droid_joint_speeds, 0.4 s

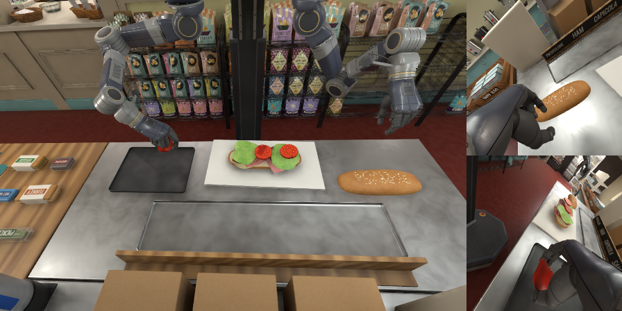R joints 82 79 -104 91 118 -70 -86, 379 -306 53, -1 2 -100, 6 100 2, 50, tips 15 12 124, 24 76 125, 6 77 126, -10 40 65, -21 39 58. L joints 79 39 -40 112 44 -101 -8, 403 425 156, 0 0 -100, -100 -9 0, 18, tips 15 -24 124, 15 -69 125, 6 -43 74, -10 -40 66, -21 -39 60. Torso joints 535. Base. Camera 941 6 617, -67 -7 -74, -5 100 -5

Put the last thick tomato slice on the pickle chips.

[-0.04, 0.03, 0.02, -0.02, 0.04, -0.01, 0.01, 0.52, 0.000, 0.000, 0.000, 0.000, 0.000, 0.000, 0.000, 0.000, 0.000, 0.000, 0.000, 0.000, 0.000, 0.000, 0.000, 0.00, 0.00, 0.00, 0.00, 0.00, 0.00, 0.00, 0.82, 0.000, 0.000, 0.000, 0.000, 0.000, 0.000, 0.000, 0.000, 0.000, 0.000, 0.000, 0.000, 0.000, 0.000, 0.000, 0.000, 0.000, 0.000, 0.000]
